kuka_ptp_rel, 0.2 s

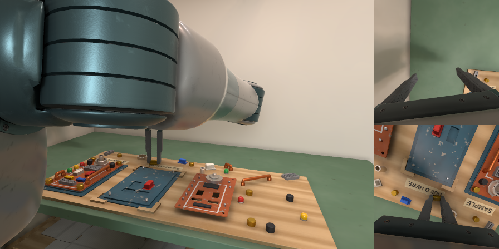R joints 79 24 -80 84 -101 94 -125, 677 -110 24, 0 0 -100, -6 100 0, 23. L joints 93 23 -89 47 -90 92 -152, 804 275 112, 0 0 -100, 8 -100 0, 128. Torso joints 663. Base. Camera -135 -332 328, 97 13 -20, 14 -99 3

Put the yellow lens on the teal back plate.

R: PTP_REL {A1 1.16, A2 0.03, A3 0.49, A4 0.28, A5 0.95, A6 1.12, A7 0.24}
R: GRIP(0.3)
L: PTP_REL {A1 0.00, A2 0.04, A3 0.00, A4 0.07, A5 0.00, A6 0.00, A7 0.03}
